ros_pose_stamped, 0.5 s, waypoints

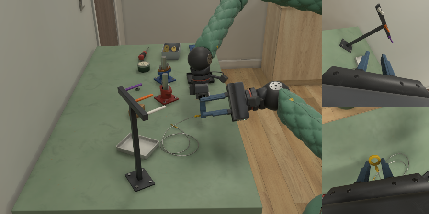R 754 204 81, -10 19 -98, -14 97 20, 31. L 722 430 240, 97 22 -14, 25 -60 76, 34. Camera 627 1338 775, 22 -84 -50, -97 -22 -5
right_pose: {position: {x: 0.7543, y: 0.2043, z: 0.0814}, orientation: {x: 0.076, y: -0.991, z: -0.100, w: 0.041}}
right_gripper: {position: 0.0313}
left_pose: {position: {x: 0.7224, y: 0.4303, z: 0.2404}, orientation: {x: 0.644, y: 0.393, z: 0.622, w: 0.209}}
left_gripper: {position: 0.0336}

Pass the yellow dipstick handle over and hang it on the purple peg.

right_pose: {position: {x: 0.7542, y: 0.2193, z: 0.1570}, orientation: {x: -0.047, y: -0.942, z: -0.187, w: 0.274}}
right_gripper: {position: 0.0000}
left_pose: {position: {x: 0.7122, y: 0.3427, z: 0.2161}, orientation: {x: 0.691, y: 0.107, z: 0.688, w: 0.194}}
